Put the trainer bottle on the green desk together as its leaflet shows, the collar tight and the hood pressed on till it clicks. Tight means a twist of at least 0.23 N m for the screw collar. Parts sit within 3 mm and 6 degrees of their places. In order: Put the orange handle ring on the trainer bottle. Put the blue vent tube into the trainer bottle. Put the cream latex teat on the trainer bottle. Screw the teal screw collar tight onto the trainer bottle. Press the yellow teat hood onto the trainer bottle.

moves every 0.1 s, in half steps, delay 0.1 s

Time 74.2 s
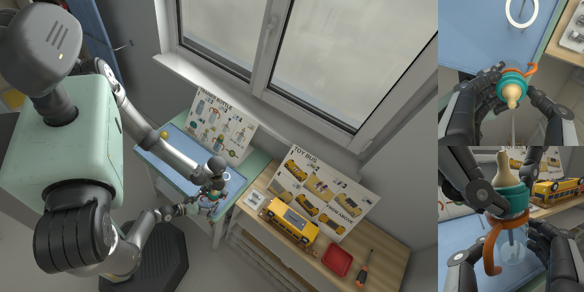C553 R511774373589522539540502408051t500465645i523533646m500533647r477533646e442706292 L513754374499600500589501454049t500534645i523476647m500468646r477478646e441702408

Lt500470490i500518495m500517496r500516495
Lt500471491
hold
L498502499
hold
L498500499
L498500499500506500500
L499500502500536500500
L499500502500570500500
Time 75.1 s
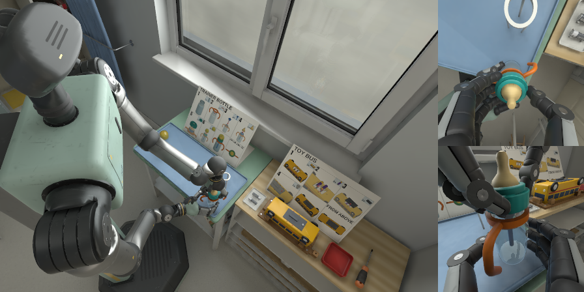C553 R511774373589523539539502408051t500465645i523533646m500533647r477533646e442706292 L513754374499600500583501444049t500534645i523476647m500468646r477479646e440702408

L498500499500586500500
L500500500500588500500
L500500500498588499500
L500500500498588499500
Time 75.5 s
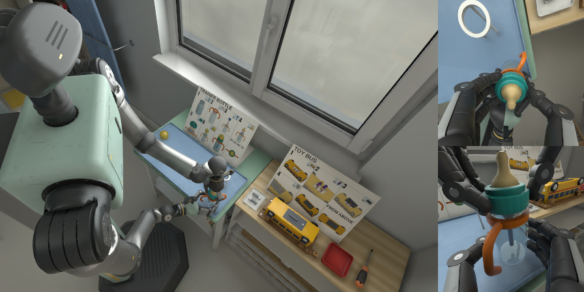C553 R511774373589523539539502408051t500465645i523533646m500533647r477533646e442706292 L513754375499600500531501405049t500534645i523476647m500468646r477479646e436704405

L501500498501586498500
L503498499501586498500
L501500498498588499500
L501500498498588499500
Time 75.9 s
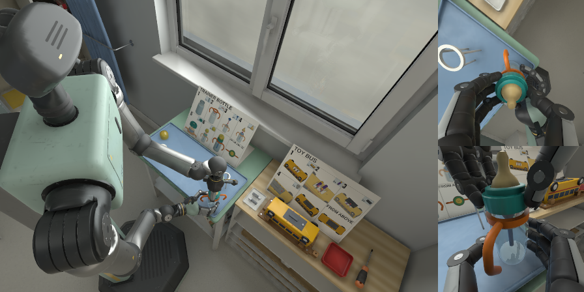C553 R511774373589523539539502408051t500465645i523533646m500533647r477533646e442706292 L513754375499600501466500406049t500534645i523476647m500468646r477479646e432705403

R496500499501500498500 L501500498500588500500
L501500498500586500500
L501500496500588500500
L501500496500588500500
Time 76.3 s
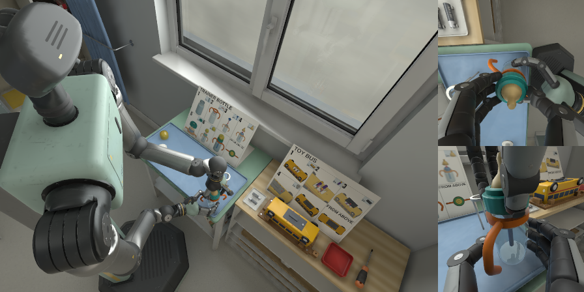C553 R511774372590522539539502408051t500465645i523533646m500533647r477533646e441706293 L513755375499600501415500448049t500534645i523476647m500468646r477479646e429705400

L501498496498586499500
L500500496498586499500
L500500496500588500500
L500498496500588500500
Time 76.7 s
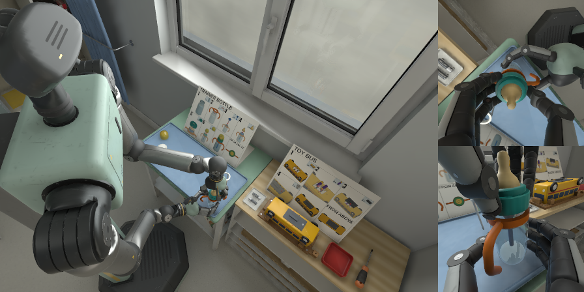C553 R511774372590522539539502408051t500465645i523533646m500533647r477533646e441706292 L513755374500600500401499511049t500534645i523476647m500468646r477479646e427706396

L500500496500588500500
L500500496500588500500
L500500496500586500500
L500500496500588500500
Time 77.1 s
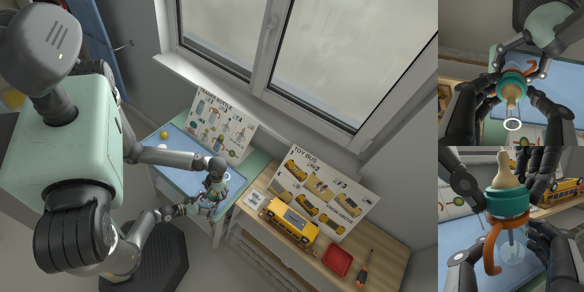C553 R511774372590522539539502408051t500465645i523533646m500533647r477533646e441706292 L513755374500600500429499570049t500535645i523476647m500468647r477479646e427706393

L498500495500588500500
L497498497500588500500
L497500497500588500500
L499500497500586500500
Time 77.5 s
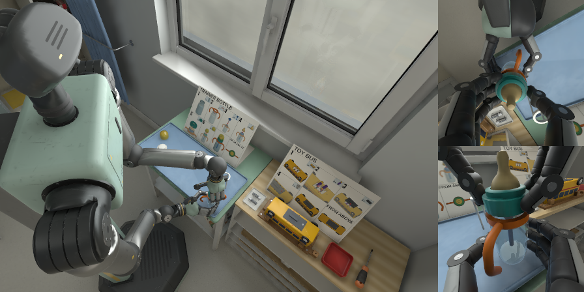C553 R511774372590522539539502408051t500465645i523533646m500533647r477533646e441706292 L513755374500600500488500599049t500535645i523476647m500468647r477479646e427705389

L499498497500588500500
L499498497500568500500
L498498499500530500500
hold
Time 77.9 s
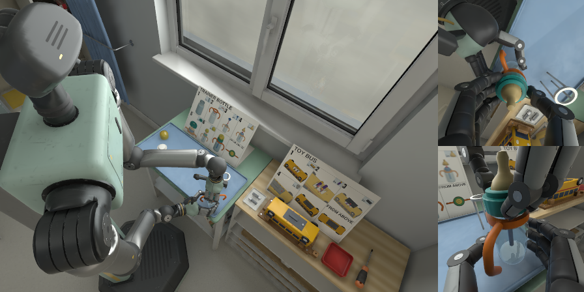C553 R511774372590522539539502408051t500465645i523533646m500533647r477533646e441706293 L513755374500600500534500594049t500535645i523476647m500468647r477479646e428705386

L499498497500500500500
hold
L498498499500504500500
L498498499500514500500e499500504
L498498499500520500500
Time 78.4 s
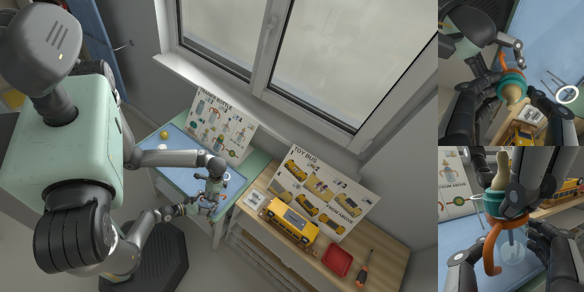C553 R511774372590522539539502408051t500465645i523533646m500533647r477533646e441706293 L513755374499600500539500592049t500535645i523476647m500468647r477479646e428705387

L498498499500520500500
L498498499500520500500
L499498497500520500500
L498498499500520500500e498502506
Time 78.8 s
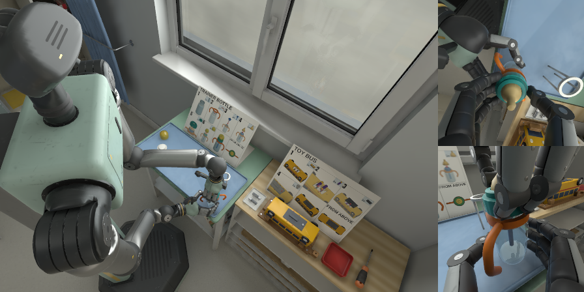C553 R511774372590522539539502408051t500465645i523533646m500533647r477533646e441706293 L513755374499600501553500585049t500535645i523476647m500468647r477479646e428705386

L498498499500522500500
L498498499500522500500
L498498499500520500500
L498498499500520500500
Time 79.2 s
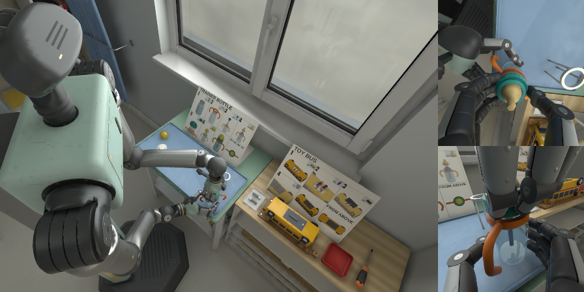C553 R511774372590522539539502408051t500465645i523533646m500533647r477533646e441706293 L513755374499600501565500576049t500535645i523476647m500468647r477479646e428705386

L498498499500520500500e499500504
L498498499500520500500
L498498499500522500500
L498498499500522500500
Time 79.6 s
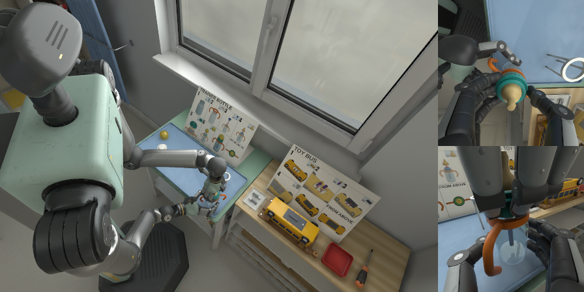C553 R511774372590522539539502408051t500465645i523533646m500533647r477533646e441706293 L513755374499600501576500565049t500535645i523476647m500468647r477479646e428705386

R500500500 L498498499500520500500
L498498499498520499500
L498498499498522499500e499502504
L498498499500520500500
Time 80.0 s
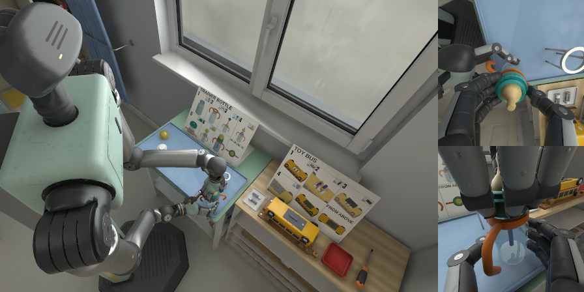C553 R511774372590522538539502408051t500464645i523533646m500533647r477533646e441706293 L513755374499600500585501552049t500535645i523476647m500468647r477479646e428705386

L498498499500514500500
L498498499500508500500
L498498499500508500500
L498498499500510500500
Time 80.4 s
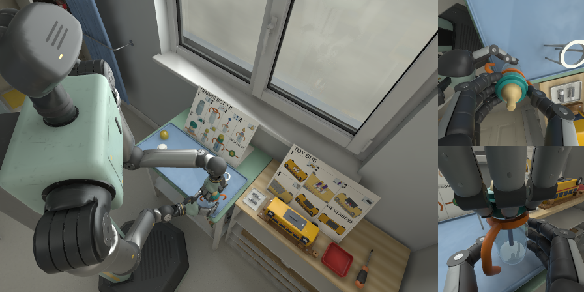C553 R511774372590522538539502408051t500464645i523532646m500533646r477533646e441706293 L513755374499600500589501546049t500535645i523476647m500468647r477479646e428705386

L498498499500510500500
L498498499500508500500
L498498499500508500500
L498498499500510500500
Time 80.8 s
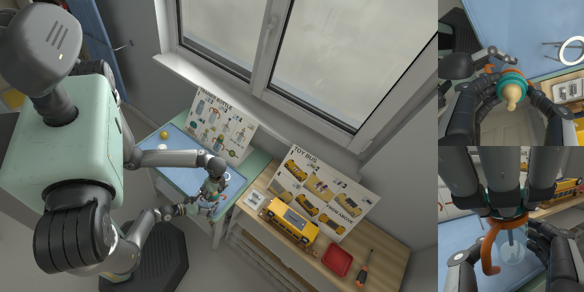C553 R511774372590522538538502408051t500464645i523532646m500533646r477532646e441706293 L512755374499600500591501542049t500535645i523476647m500468647r477479646e428705386

R498498499500500500500 L498498499500500500500
hold
hold
hold
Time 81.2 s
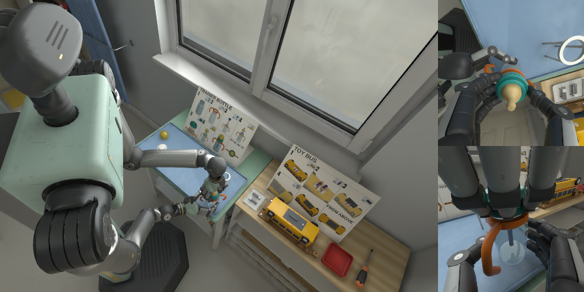C553 R511774372590522537538502407051t500464645i523532646m500533646r477532646e441706293 L512755374499600500591501542049t500535645i523476647m500468647r477479647e428705386

hold
Rt500528492i500485497m500484496r500484496 Lt500472492i500517494r500515495
Rt500514498i500493499m500492499r500492499 Lt500486497i500508498m500508499r500507498
Rt500499500i500500501m500500501r500500501 Lt500501500i500500501m500500501r500500501
Ri500501500m500501500r500501500 Li500499500m500499500r500499500
hold
Rt500500499i500501500m500501500r500501500 Lt500500499i500499499m500499499r500499499
Rt500499500i500501500m500501500r500501500 Lt500501500i500499500m500498500r500498500
Rt500495500i500506500m500506500r500506500 Lt500504500i500494500m500495500r500494500
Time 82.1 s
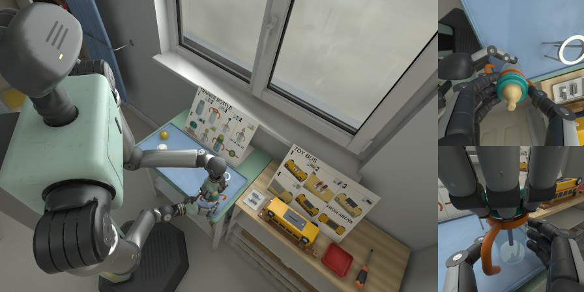C553 R511774372590522538538502408057t500461645i523534646m500535647r477535647e441706293 L512755374499600500591501542054t500538644i523474647m500466647r477477647e428705386

Rt500491500i500509500m500509500r500509500 Lt500509500i500486499m500492500r500485499
Rt500491500i500510500m500510500r500510500 Lt500511500i500483499m500491500r500481499
Rt500494500 Lt500507500i500489500m500494500r500486500
Lt500502500i500495500m500498500r500493500
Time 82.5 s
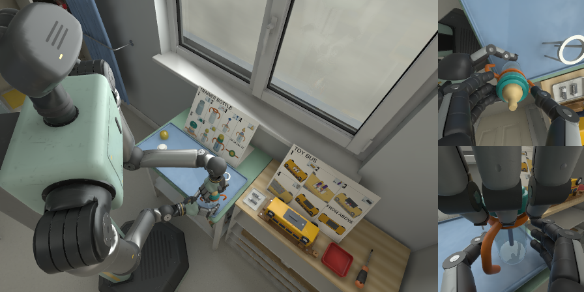C553 R511774372590522538538502408074t500453645i523544646m500545647r477544647e441706293 L512755374499600500591501542072t500547645i523459647m500457647r477460646e428705386

Rt500499500 Lt500499500m500501500
R491496496i500501500 L495494507t500498500
R479492492 L488488519t500497500e486502503
R460484483 L476480540500498500500e471504502
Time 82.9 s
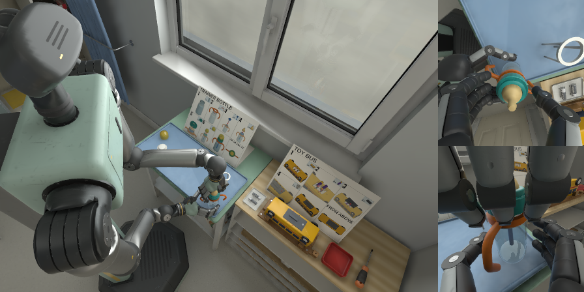C553 R509773372590522538538502408076t500452645i523545646m500546647r477545647e440706292 L512754376499600500591501542070t500545645i523458647m500458647r477458646e427705386

R441474475 L464474561501494498500e464504493
R428460471499498502500 L454474570502474494500e451504501
R427446468499496504500 L446480574505444491500
R440432471495492507500 L446490569507424488500
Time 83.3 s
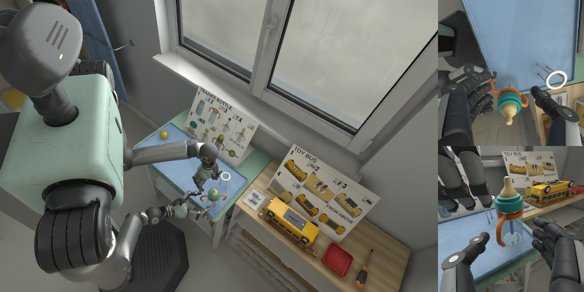C553 R495764366589524539540502408076t500452645i523546646m500546647r477545647e434706277 L502749391503600502579497561069t500544645i523458647m500458647r477458646e415706387

R455418477491488512500 L451496561504414484500
R479412475491486514500e529482406 L453500555502408484500
R508414467491484514500e547478409 L454502553501410481500
R538428457490484515500e561470408 L454502553498410478500
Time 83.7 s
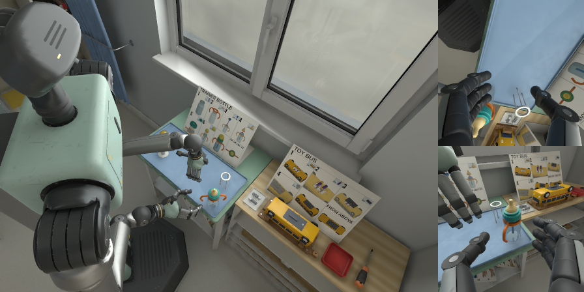C553 R491746360581536546549500413076t500452645i523546646m500546647r477545647e439702257 L492749404512599510523488596069t500544645i523458647m500458647r477458646e398705400

R560446448490484515500e571460407 L452502554494408476500
R573464442490484515500e582450409 L452502554492410476500
R578476442492484516500e587438411 L454502553491412473500
R581480443492484516500e590422414 L454502553489412472500
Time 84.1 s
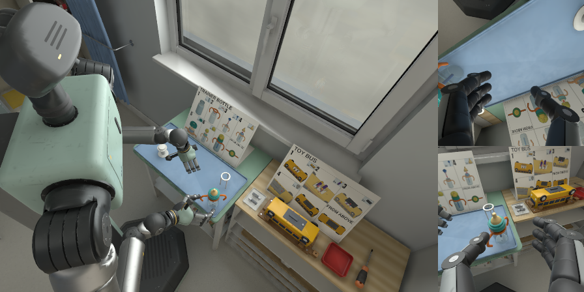C553 R506738348570549552559500420076t500452645i523546646m500546647r477545647e457691236 L482749416522596516454495589069t500544645i523458647m500458647r477458646e381698415

R581482443490484515500e588408420 L452502554485412471500
R580482442490486515500e578402429 L452502554484412468500
R572484446491488514500e562408442 L452502554482414468500
R557486455495492509500e543428461 L453500555481416465500
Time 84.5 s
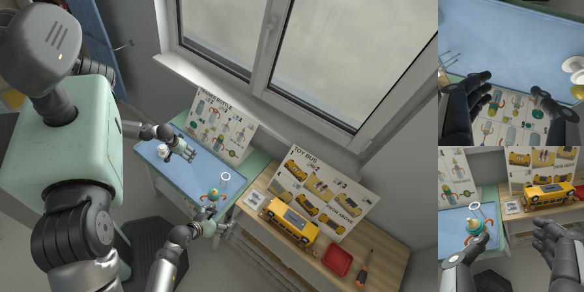C553 R523734336559560555567501426076t500452645i523546646m500546647r477546647e473672221 L473749428531592522411520541069t500544645i523458647m500458647r477458646e365688418

R537492469498496506500 L453500555479416464500
R519496484 L452502559478416462500
R507498494 L450504558474418460500
R500498500 L450504558473420460500
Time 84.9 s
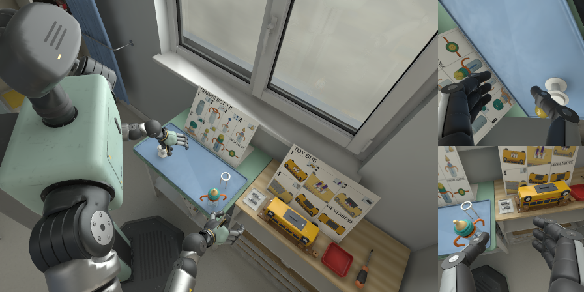C553 R528734332556562555569502427076t500452645i523546646m500546647r477546647e476666218 L463750440540587529415547477068t500544645i523458647m500458647r477458646e358685390

L451504556469422458500
L452504554468424456500e491484460
L452502554466426455500e494488472
L453502555464428454500e500492478
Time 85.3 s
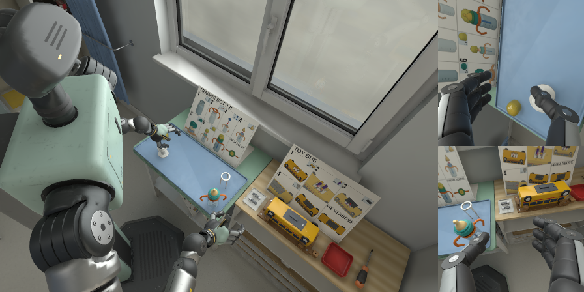C553 R528733332556562555569502428076t500452645i523546646m500546647r477546647e476666218 L452750452548580535462555426068t500544645i523458647m500458647r477458646e356681379

L453502555462430454500
L453504555460430453500
L453504555459432450500
L452502559462440454500
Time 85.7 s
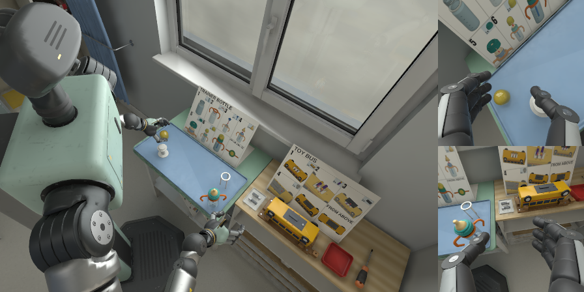C553 R528733332556562555569502427076t500452645i523546646m500546647r477546647e476666218 L443751465556572540524532409068t500544645i523458647m500458647r477458646e357681376

L446504563464448459500
L453504555475464471500
L465502540489482485500
L480500525496494494500
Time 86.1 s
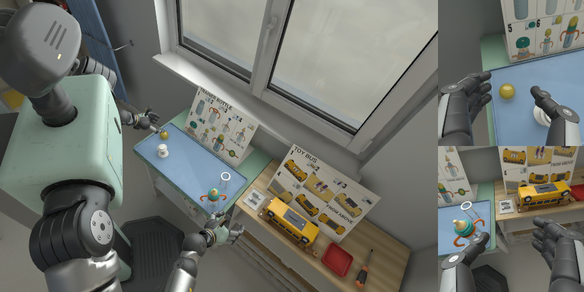C553 R528733332556562555569502427076t500452645i523546646m500546647r477546647e476666218 L433751476560567544554506416068t500544645i523458647m500458647r477458646e357682380

hold
hold
hold
Lt500502501i500496501m500498500r500496501
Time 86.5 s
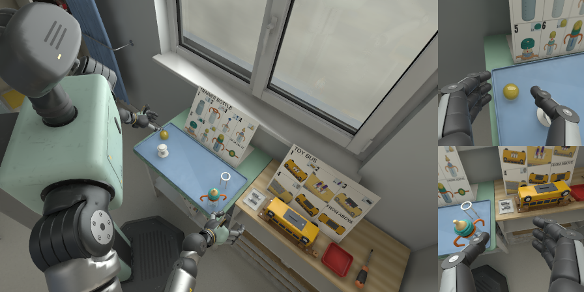C553 R528733332556562555569502427076t500452645i523546646m500546647r477546647e476666218 L432751477560567543554506416068t500544645i523458647m500458647r477458646e357682381

Lt500510503i500482501m500490502r500483501
Lt500521503i500459494m500478502r500459494
Lt500524501i500451486m500473500r500451486
Lt500521498m500479498
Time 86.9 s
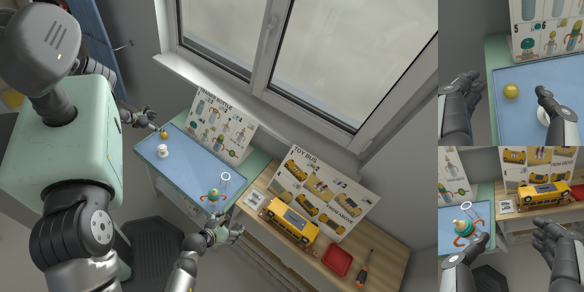C553 R528733332556562555569502427076t500452645i523546646m500546647r477546647e476666218 L432751477560567543554506416106t500562648i523420643m500437649r477420643e357682381

Li500479487r500478487
Lt500508498i500490492r500489492
Li500494495
Lt500502499
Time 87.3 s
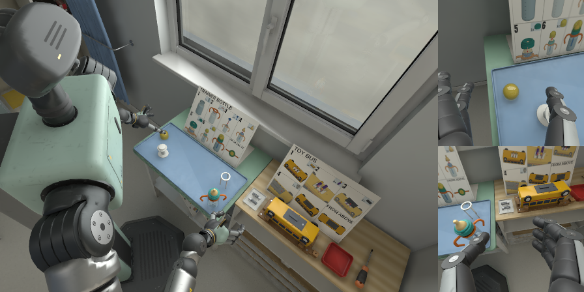C553 R528733332556562555569502427076t500452645i523546646m500546647r477546647e476666218 L432751477560567544554506416126t500575646i523399630m500427647r477398629e357682381

L498506499t500497499m500503499
L498516499t500493500m500507500
L502534501t500491500m500509500
L507554503t500490500m500510500
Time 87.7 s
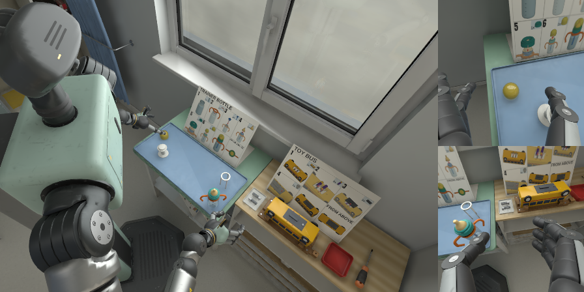C553 R528733332556562555569502427076t500452645i523546646m500546647r477546647e476666218 L432755477560567544554506416117t500568646i523398629m500434647r477397629e358684381

L511566506499498502500t500491499m500510499
L512568509t500492499m500510499
L511556506t500494500m500510500
L507536505t500494500m500510500
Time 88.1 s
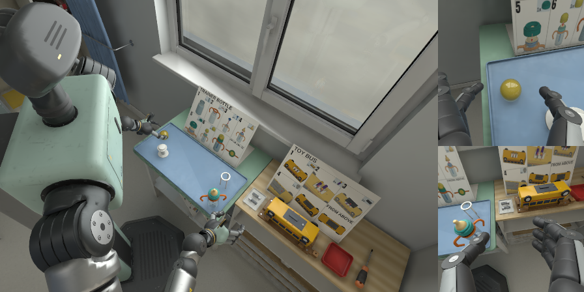C553 R528733332556562555569502427076t500452645i523546646m500546647r477546647e476666218 L435769479560567544555506417095t500559645i523398629m500446646r477397629e364689385

L501520503t500493500m500505500
Lt500492500m500505500
Lt500492500
Lt500499500i500501501m500508500r500501501
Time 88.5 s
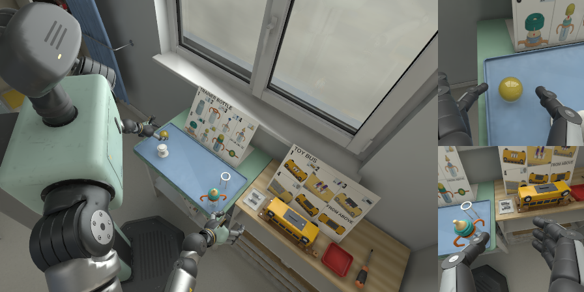C553 R528733332556562555569502427076t500452645i523546646m500546647r477546647e476666218 L435772479559567544555506417080t500551645i523398629m500453647r477397629e365690386

Lt500503500i500500499m500501500r500501500
Lt500501500i500500499
L500502500t500496500i500499499m500500499r500499499
L505508504t500491500m500505500
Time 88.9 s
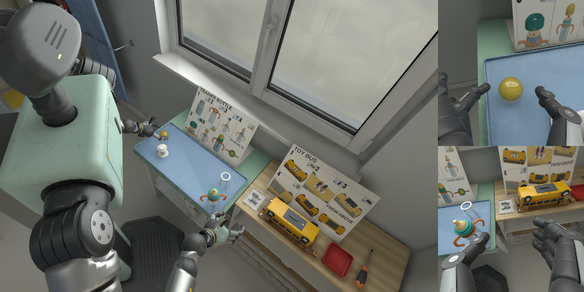C553 R528733332556562555569502427076t500452645i523546646m500546647r477546647e476666218 L435772479559568544555506417078t500552645i523398629m500455646r477401632e365690386

L510516508t500489499
L510524508t500490499m500505500
L507530505t500495500i500503503m500512499r500499499
L503526503t500485498i500506505m500528494r500502502
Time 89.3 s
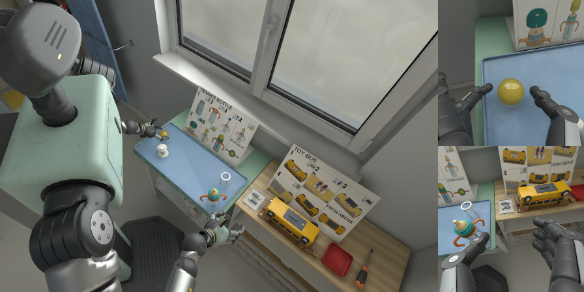C553 R528733332556562555569502427076t500452645i523546646m500546647r477546647e476666218 L437777480559567544555506417060t500541645i523398629m500463646r477399631e368692388

L499516502t500499500i500499500m500499500r500498498
L498508499t500501500i500498498
Lm500488502
Lm500494501r500497497
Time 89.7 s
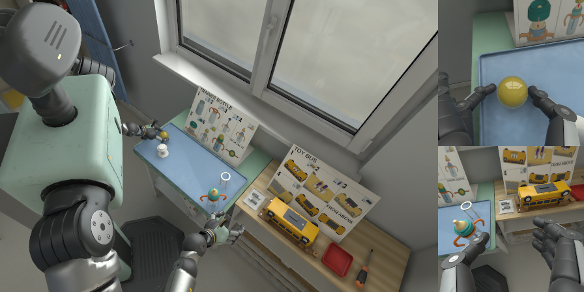C553 R528733332556562555569502427076t500452645i523546646m500546647r477546647e476666218 L437779480559567544555506417058t500539645i523398629m500463646r477400631e369693389

L499498502m500499500
hold
Lr500496497
hold
L499500502r500498498
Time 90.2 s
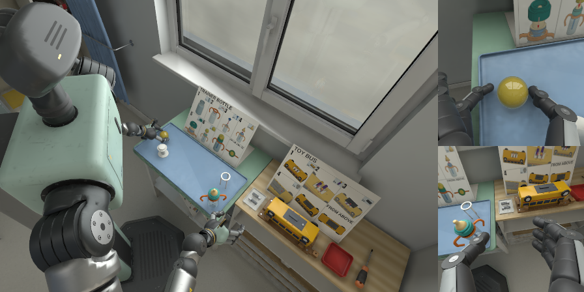C553 R528733332556562555569502427076t500452645i523546646m500546647r477546647e476666218 L437779481559568544555506417059t500539645i523398629m500462646r477398630e369693389

hold
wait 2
Lt500496500m500504500
Lt500495500m500505500
Lm500505500
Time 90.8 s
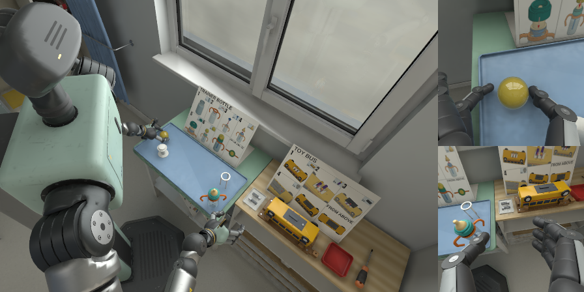C553 R528733332556562555569502427076t500452645i523546646m500546647r477546647e476666218 L438779481559568544555506417057t500538645i523398629m500464646r477397629e369693389

Lt500495500m500505500
Lt500495500m500505500
Lt500495500m500505500
Lt500496499i500501501m500507499r500501501
